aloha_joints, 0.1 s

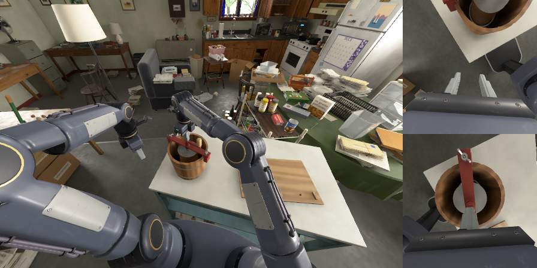R joints -41 71 14 35 -27 90 -21, 499 206 277, 1 0 -100, 95 -31 1, 0. L joints 23 -1 4 108 -20 67 -48, 341 376 301, 0 0 -100, -59 -81 0, 44. Torso joints 576. Base. Camera 52 21 792, 68 16 -71, 23 -97 0
[0.397, -0.011, 0.069, 1.881, -0.355, 1.176, -0.838, 0.40, -0.723, 1.244, 0.242, 0.614, -0.469, 1.565, -0.359, 0.00, 0.576, 0.000, 0.000, 0.000]

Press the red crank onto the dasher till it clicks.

[0.397, -0.011, 0.069, 1.881, -0.355, 1.176, -0.838, 0.40, -0.723, 1.245, 0.242, 0.614, -0.469, 1.565, -0.359, 0.00, 0.576, 0.000, 0.000, 0.000]
